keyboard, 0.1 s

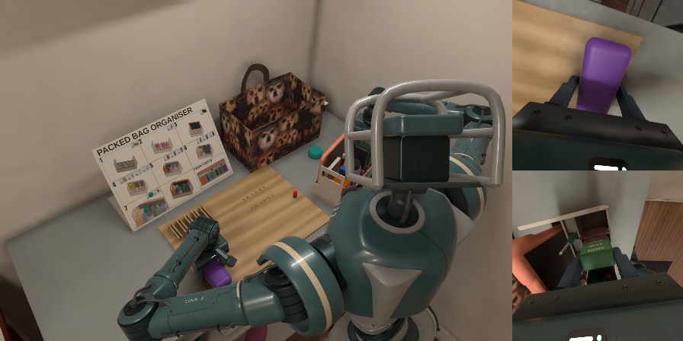R 396 966 1058, 3 100 -1, 80 -3 -60, 55. L -130 1078 634, 0 100 1, -77 0 -64, 71. Base. Camera 1102, 0 72 70, 100 -1 0

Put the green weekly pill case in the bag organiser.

R> f1 z10 L> x40
